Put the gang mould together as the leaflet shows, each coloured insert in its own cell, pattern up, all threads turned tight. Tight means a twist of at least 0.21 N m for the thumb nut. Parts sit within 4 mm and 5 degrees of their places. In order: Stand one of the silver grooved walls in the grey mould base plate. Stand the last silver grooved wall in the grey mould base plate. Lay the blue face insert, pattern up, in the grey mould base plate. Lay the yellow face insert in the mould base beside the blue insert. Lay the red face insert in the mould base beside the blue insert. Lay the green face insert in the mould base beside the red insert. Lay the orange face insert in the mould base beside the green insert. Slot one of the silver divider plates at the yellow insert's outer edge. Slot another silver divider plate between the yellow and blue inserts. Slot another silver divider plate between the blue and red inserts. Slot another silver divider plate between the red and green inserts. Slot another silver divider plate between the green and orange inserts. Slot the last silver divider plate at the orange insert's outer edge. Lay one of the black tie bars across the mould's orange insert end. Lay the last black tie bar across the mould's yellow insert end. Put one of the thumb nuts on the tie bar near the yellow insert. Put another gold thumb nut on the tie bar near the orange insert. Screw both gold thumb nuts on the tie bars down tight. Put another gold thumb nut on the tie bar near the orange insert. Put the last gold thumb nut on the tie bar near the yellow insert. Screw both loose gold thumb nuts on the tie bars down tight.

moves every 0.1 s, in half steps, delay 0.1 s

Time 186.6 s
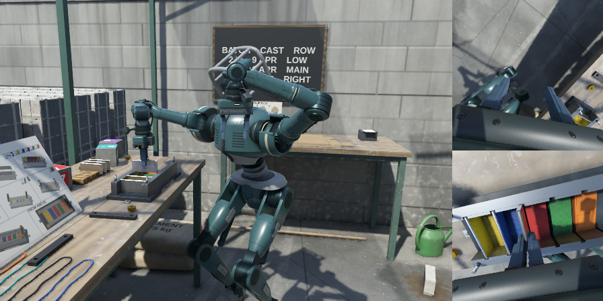C513 R412598600502600499514501599006e393545674 L504555534500600500402500482064e574527540

R500510500
R500510500
R500510500
R500508500
R500508500
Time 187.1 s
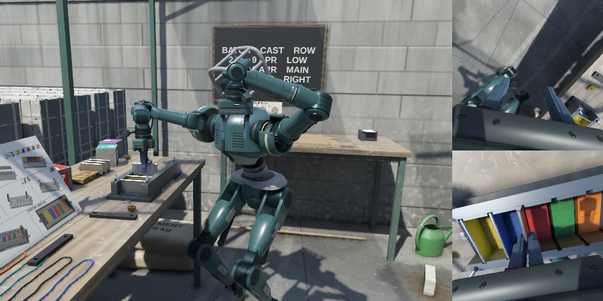C513 R411601600502600499514501599006e393547674 L504555534500600500402500482064e574527540

R500510500
R500510500
R501510498
R501510498
R500510500
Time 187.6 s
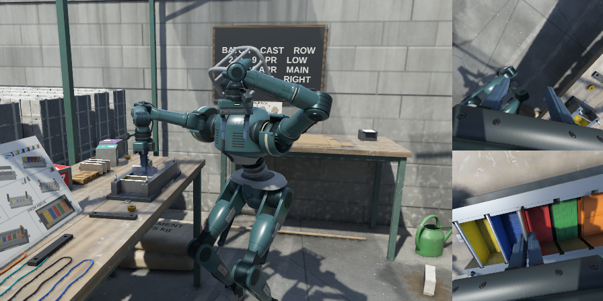C513 R412605600502600499514500599006e393548674 L504555534500600500402500482064e574527540

R500508500
R500508500
R500510500
R500510500
R500508500
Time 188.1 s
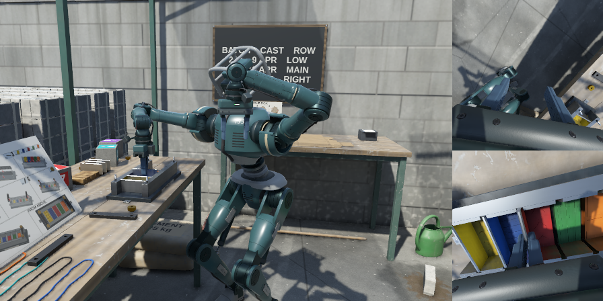C513 R412607600502600499514501599006e392549674 L504555534500600500402500482064e574527540

R500508500
R500510500
R500510500
R500510500
R500510500
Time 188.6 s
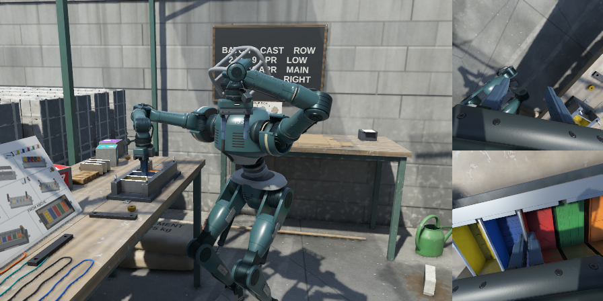C513 R412610600502600499514501599006e392551674 L504555534500600500402500482064e574527540

R500510500
R500498500
hold
hold
hold
